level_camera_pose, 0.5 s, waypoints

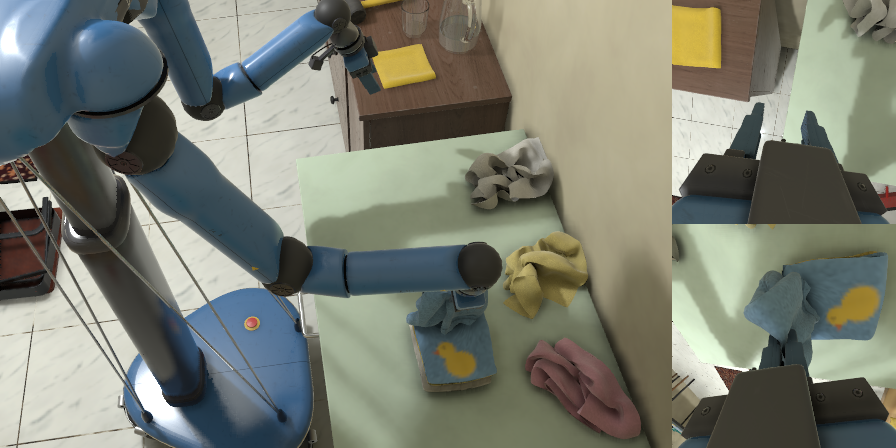R 176 1192 688, -5 94 33, 13 33 -94, 9. L 29 1142 1237, 36 93 13, 13 8 -99, 49. Base. Camera 2172, -4 81 58, 100 5 0
R544798422495594533513533406009 L507785559536593513513508401049 B500500500

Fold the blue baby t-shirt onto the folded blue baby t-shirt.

R546807411494590542512543410006
